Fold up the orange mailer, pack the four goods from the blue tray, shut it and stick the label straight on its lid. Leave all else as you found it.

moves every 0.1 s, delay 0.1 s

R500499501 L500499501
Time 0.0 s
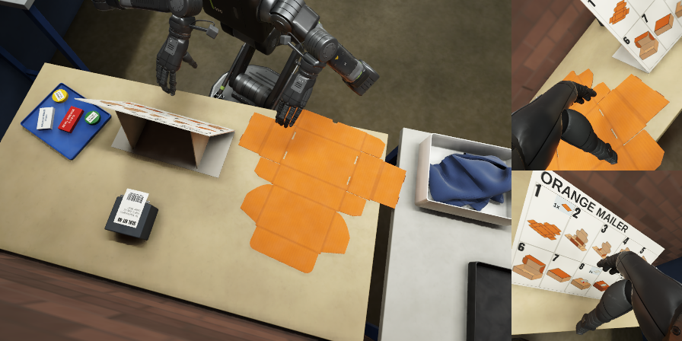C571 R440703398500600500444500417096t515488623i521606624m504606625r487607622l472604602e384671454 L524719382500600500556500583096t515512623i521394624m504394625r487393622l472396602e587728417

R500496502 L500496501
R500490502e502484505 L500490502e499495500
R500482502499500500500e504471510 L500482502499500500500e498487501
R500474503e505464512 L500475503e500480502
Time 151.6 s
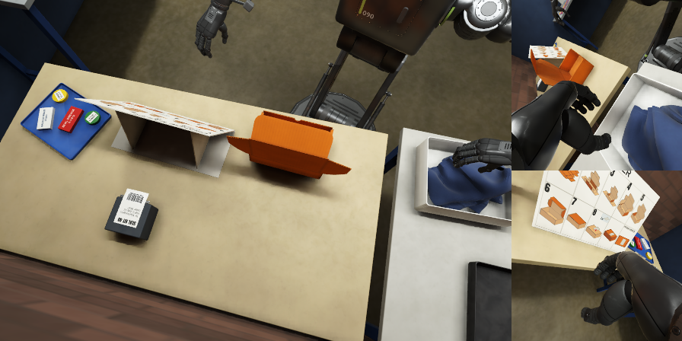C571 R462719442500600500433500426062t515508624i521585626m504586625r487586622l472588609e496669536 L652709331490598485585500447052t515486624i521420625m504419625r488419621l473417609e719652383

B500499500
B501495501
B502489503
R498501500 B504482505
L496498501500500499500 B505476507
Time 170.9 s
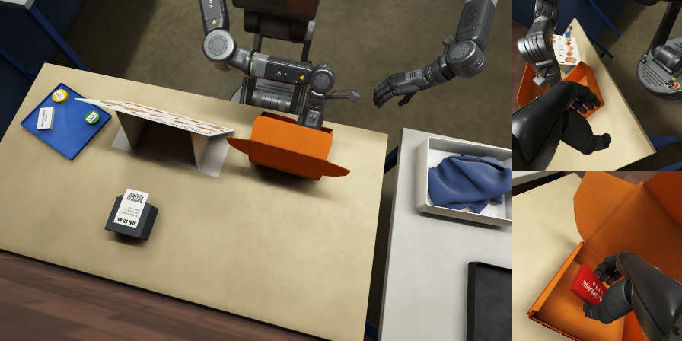C571 R540729362500600499477499403049t515516624i521579625m504580625r488579622l472576610e468683407 L602710383496599484597500478052t515486624i521420625m504419625r488419621l473417609e648652454

R454488535500480500500e434500499
R443493535501477500500e424500507
R441495535502476500500e423498515
R441495534501475501500e423496523
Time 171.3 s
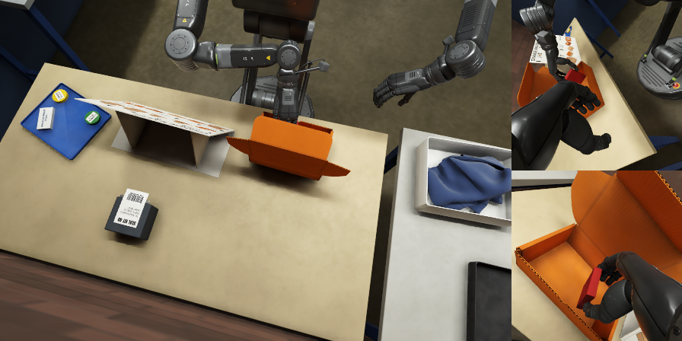C571 R521725374501600499504499400048t515516624i521579625m504580625r488579622l472576610e445683408 L601709383496599483597500478052t515486624i521420625m504419625r488419621l473417609e648652454

R442496534501476501500e425494531
R440497534501477500500e426490541
R439499533501478500500t500499500i500501500
R438499532501478500500t500495500i500503500m500503500r500503500l500506500
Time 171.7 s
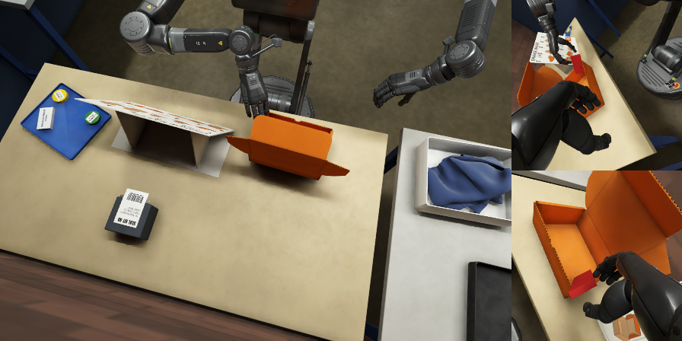C571 R496724388500600499538499407048t515517624i521579625m504580625r488579622l472576610e412681421 L602709383496599484597500478052t515486624i521420625m504419625r488419621l473417609e648652454

R439499531501478500500t500498500i500501500m500499500r500501500l500503500
R439499530501478500500t500496500i500502500m500502500r500503500l500506500
R439499530501478500500l500504500
R440500530501479500500l500504500
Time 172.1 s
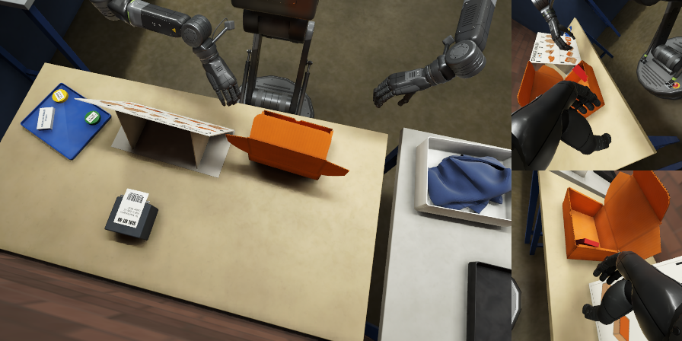C571 R471723401500600499565500424053t515513624i521582625m504581625r488582622l472582610e386674449 L601709383496599483597500478052t515486624i521420625m504419625r488419621l473417609e648652454

R441500529501480499500
R441500528501480499500t500499500m500501500r500501500
R441499527500480500500l500501500
R458499519500485500500
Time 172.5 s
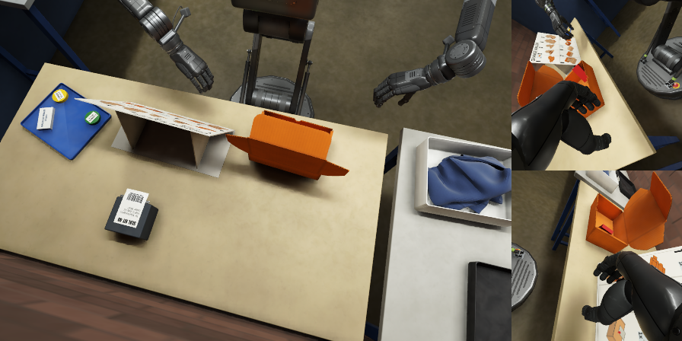C571 R446723413500600499585500447056t515511624i521582625m504583625r488583622l472585610e376667481 L601709383496599483597500478052t515486624i521420625m504419625r488419621l473417609e648652454

R481500508
hold
hold
R499500499501500500500
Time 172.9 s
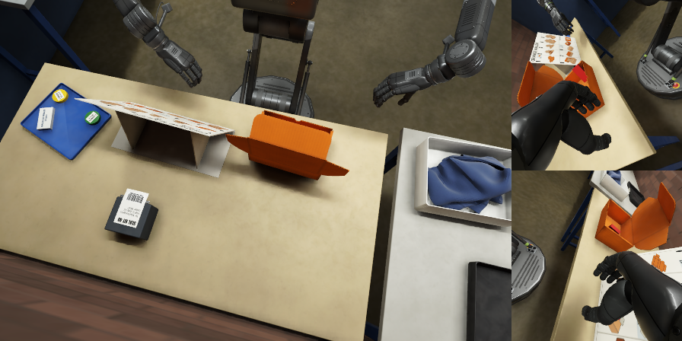C571 R438723417500600499589499455057t515511624i521582625m504583625r488583622l472586610e376664491 L601709383496599483597500478052t515486624i521420625m504419625r488419621l473417609e648652454

hold
hold
B500495501
B500486503
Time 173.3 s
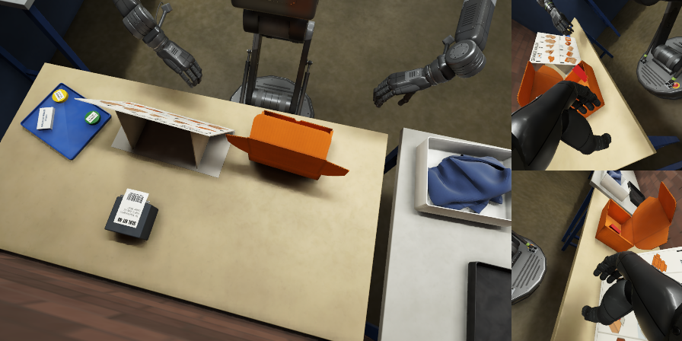C571 R438723417500600500589500455057t515511624i521582625m504583625r488583622l472586610e376664491 L601709383496599483597500478052t515486624i521420625m504419625r488419621l473417609e648652454

B501476505
R495501500 B501467506
B501459507
B501452509
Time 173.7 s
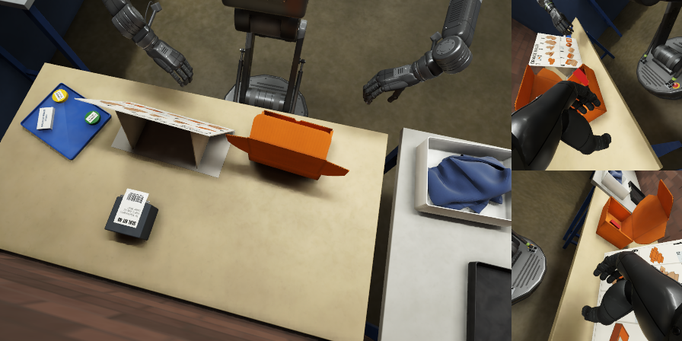C571 R426723418500600500590500457057t515511624i521582625m504583625r488583622l472586610e362664491 L589709387496599483598500479052t515486624i521420625m504419625r488419621l473417609e634652459

B501446510
B502441511
B502437512
B502434513
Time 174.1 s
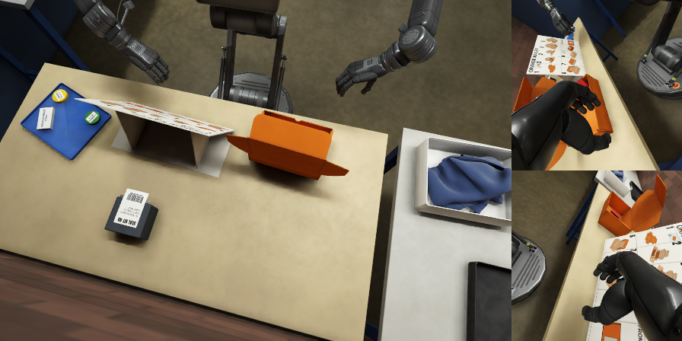C571 R406723420500600500591500459057t515511624i521582625m504583625r488583622l472586610e344664491 L571709394497599483598500482052t515486624i521420625m504419625r488419621l473417609e617652466

B502433513
B502432512
B502433512
B502436512
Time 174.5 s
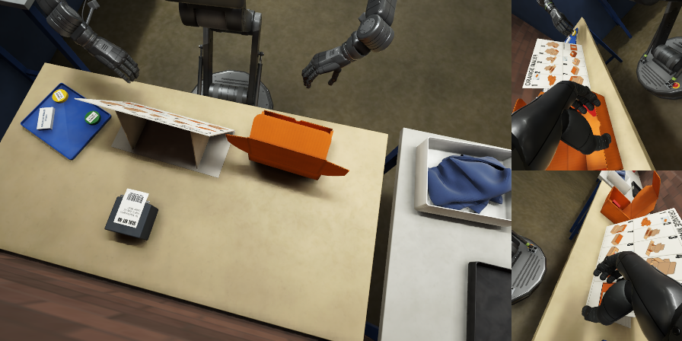C571 R380723422500600500593500463057t515511624i521582625m504583625r488583622l472586610e315664490 L545709402497599483599500486052t515486624i521420625m504419625r488419621l473417609e589652475

B502440512
B502444511
B501449509
B501456508
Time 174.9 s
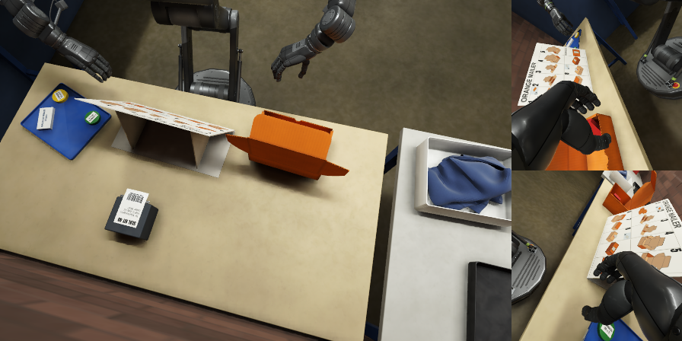C571 R356723422500600500594499466057t515511624i521582625m504583625r488583622l472586610e289664488 L522709408498599483599500489052t515486624i521420625m504419625r488419621l473417609e563652483

B501464507
B501473505
B500482503
B500490502
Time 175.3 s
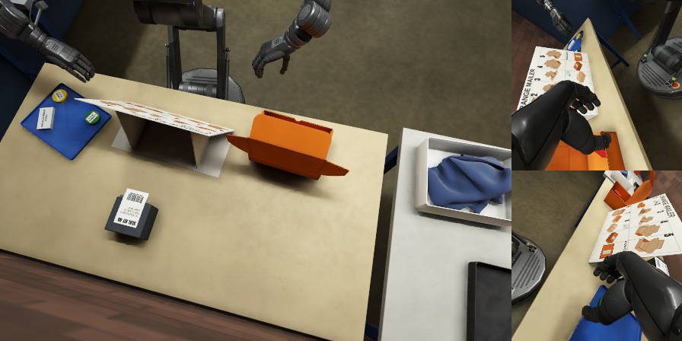C571 R343723422501600500595499467057t515511624i521582625m504583625r488583622l472586610e273664486 L509709410499599483600500491052t515486624i521420625m504419625r488419621l473417609e547652487

hold
hold
hold
hold
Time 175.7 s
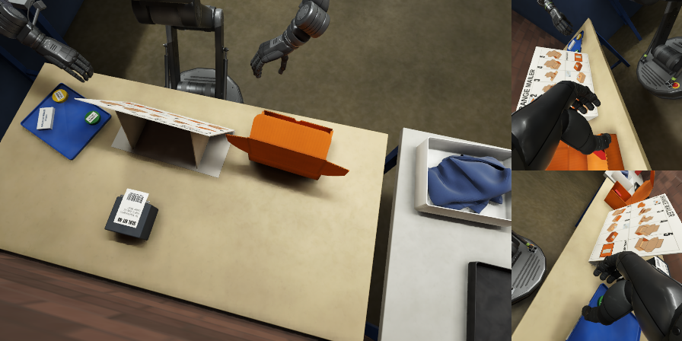C571 R342723422500600500595500468057t515511624i521582625m504583625r488583622l472586610e270664486 L509709411498599483600500492052t515486624i521420625m504419625r488419621l473417609e544652488

hold
R495500497500499500500
R477502485500494500500
R457504471500489500500
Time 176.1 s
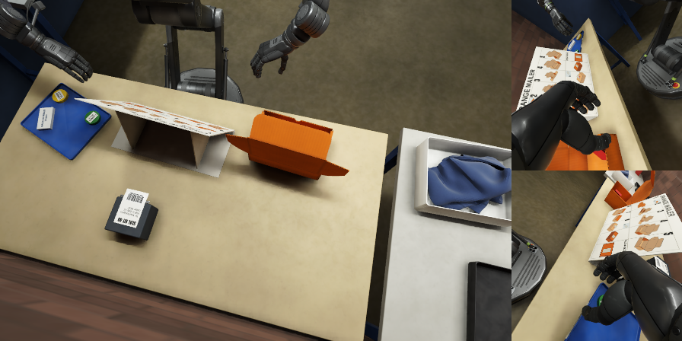C571 R341723421500600500595500469057t515511624i521582625m504583625r488583622l472586610e270664486 L508709411498599483600500491052t515486624i521420625m504419625r488419621l473417609e544652488

R446505464500486500500
R445504463500485500500
R445504464500485500500
R447505465500485501500
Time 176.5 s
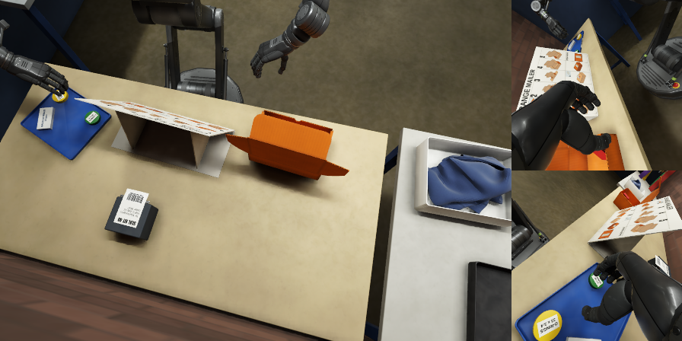C571 R318725406501600500599499489057t515511624i521582625m504583625r488583622l472586610e271666479 L508709411498599483600500491052t515486624i521420625m504419625r488419621l473417609e544652488

R450508467500486501500
R457514472500487501500e513506461
R471528481500492501500
R485538490
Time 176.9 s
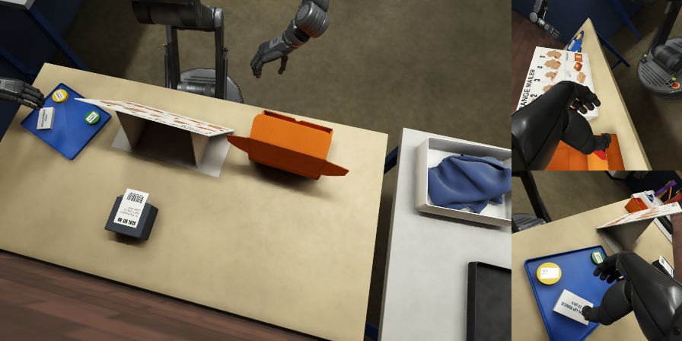C571 R298732392502600500600498509057t515511624i521582625m504583625r488583622l472586610e277671461 L508709410499599483600500491052t515486624i521420625m504419625r488419621l473417609e544652488

R494529497500499502500
R498511499
R500501500500500501500
hold
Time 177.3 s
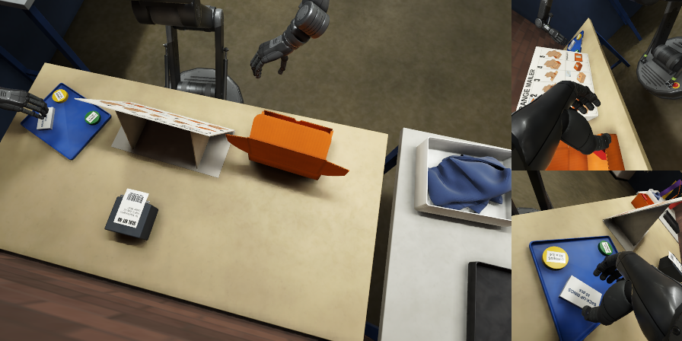C571 R297739391500600500600500510057t515511624i521582625m504583625r488583622l472586610e278674459 L508709411499599483600500491052t515486624i521420625m504419625r488419621l473417609e544652488

R500502500
R499516500
R499531500
R500533500
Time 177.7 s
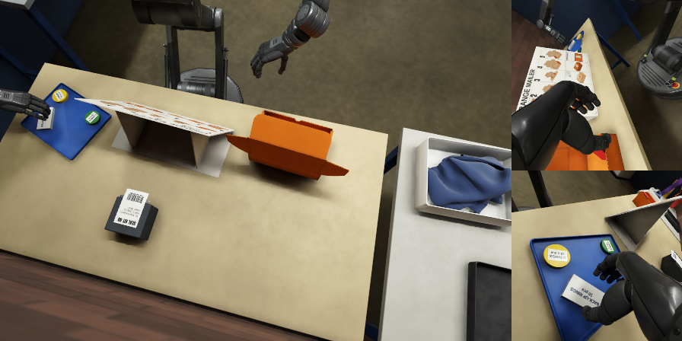C571 R297746392500600500600500510057t515511624i521582625m504583625r488583622l472586610e280677457 L508709411498599483600500491052t515486624i521420625m504419625r488419621l473417609e544652488

R500525500
R500513500
R500504500
hold
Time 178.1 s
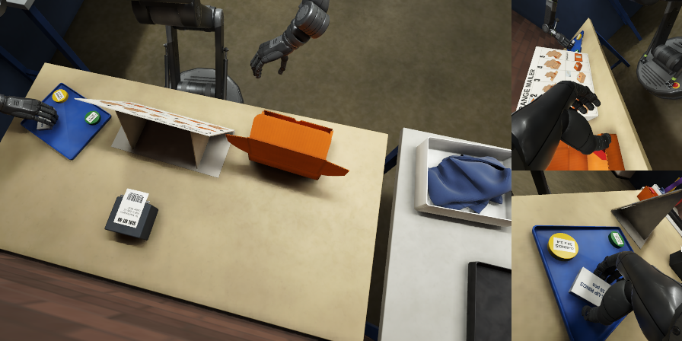C571 R297753391500600500600500510057t515511624i521582625m504583625r488583622l472586610e281680456 L508709411499599483600500491052t515486624i521420625m504419625r488419621l473417609e544652488

Rt500503500i500497500m500498500r500497500l500499500
Rt500509500i500492500m500492500r500492500l500493500
Rt500512500i500488500m500488500r500488500l500490500
Rt500512500i500489500m500489500r499490500l500490499
Rt501515498i500494499m500499499r500498500l500497499
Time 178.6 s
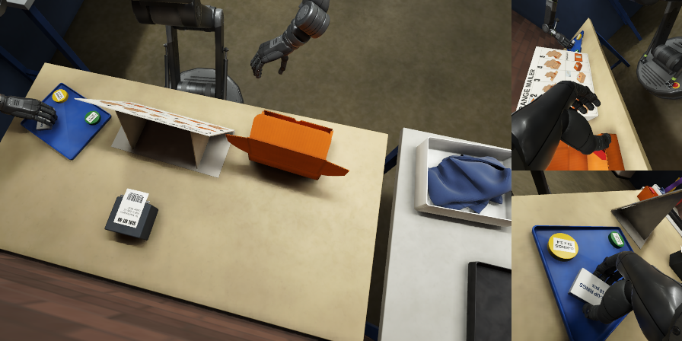C571 R297753391500600500600500510047t515515624i521577625m504577625r488576622l472579610e281680456 L508709411498599483600500491052t515486624i521420625m504419625r488419621l473417609e544652488

Rt502533491i499488497m500497498r500498499
Rt504545484i499481495m500493497
R499497500t503542485i499479495m501490497r500493498
R500478500t503542484i500474493m501486496l500496500
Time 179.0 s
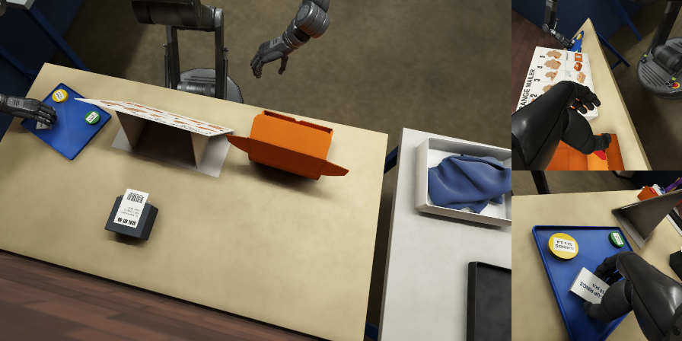C571 R297753391500600500600500510043t516519624i520577625m504577625r487576622l472576609e281680456 L508709411499599483600500491052t515486624i521420625m504419625r488419621l473417609e544652488

R500459499i500473493r501493499e492480508
R500466500
hold
hold
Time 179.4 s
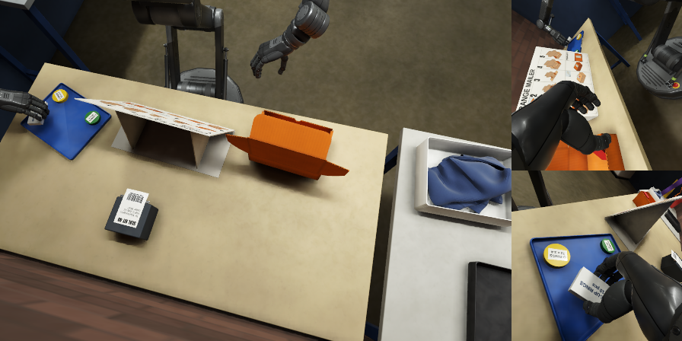C571 R297741392500600500600500510043t516519624i521577625m504577625r488576622l472572609e278674458 L508709411498599483600500491052t515486624i521420625m504419625r488419621l473417609e544652488

hold
R508481509
R517463519500501500500t501542484
R528464526500505500500
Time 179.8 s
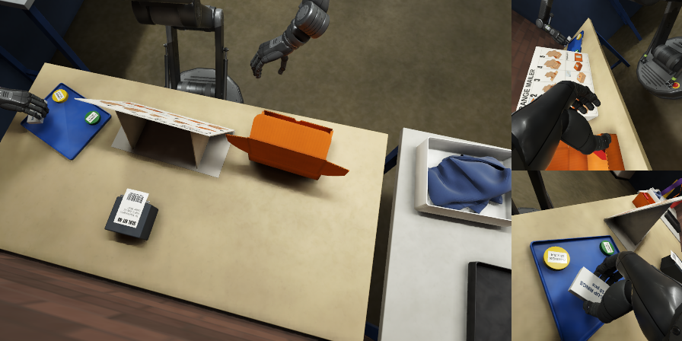C571 R298739393500600500600500510043t516519624i521577625m504577625r488576622l472572609e277673460 L508709410499599483600500491052t515486624i521420625m504419625r488419621l473417609e544652488

R538475529500510500500
R545485530500513499500
R549489530500515499500
R551491531500515499500
